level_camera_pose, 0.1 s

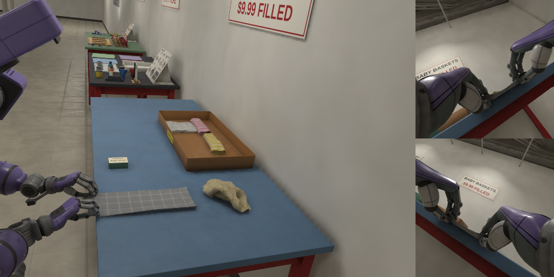R -305 685 930, 69 47 55, 36 -88 30, 0, tips 15 41 123, 21 56 125, 4 57 124, -13 53 122. L -339 685 1031, 88 47 -1, -47 88 1, 0, tips 16 -40 123, 21 -55 124, 4 -55 124, -12 -52 122. Base. Camera 694, 5 37 93, 99 -12 0
R424671483569547555536412530000t500500500i500500500m500500500r500500500 L415671508588547499453588501000t500500500i500500500m500500500r500500500 B500500500

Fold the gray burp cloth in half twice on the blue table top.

R424671482569547555537412530000t501512495i499492497m500497499r500501500 Lt501488496i499508498m500503499r500501500
